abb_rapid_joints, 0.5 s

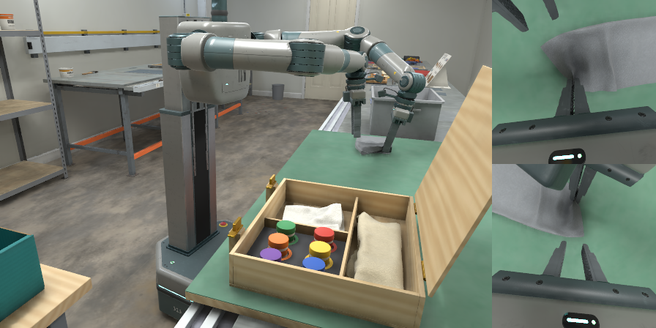R joints 90 0 -96 87 -96 82 -118, 583 135 79, 10 4 -99, 43 -90 1, 35. L joints 96 23 -121 68 -63 74 50, 688 196 17, -20 -3 -98, -23 97 2, 3. Torso joints 667. Base. Camera 929 -1235 447, -49 80 -35, 85 52 1
T_ROB_R: MoveAbsJ [90.1,0.1,-95.5,86.7,-95.7,82.1,-118.0], vmax, fine, tool0;
T_ROB_R: g_MoveTo 35.1;
T_ROB_L: MoveAbsJ [96.4,22.6,-121.4,67.7,-63.2,74.1,49.7], vmax, fine, tool0;
T_ROB_L: g_MoveTo 3.3;
Set_torso [667.5];
Set_base [0.0,0.0,0.0];

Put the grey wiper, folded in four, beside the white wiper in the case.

T_ROB_R: MoveAbsJ [87.9,-4.7,-95.5,73.2,-90.7,84.0,-138.3], vmax, fine, tool0;
T_ROB_L: MoveAbsJ [94.9,21.7,-120.1,63.0,-60.2,77.7,46.2], vmax, fine, tool0;
T_ROB_L: g_MoveTo 0.7;
Set_base [0.0,-0.1,0.0];
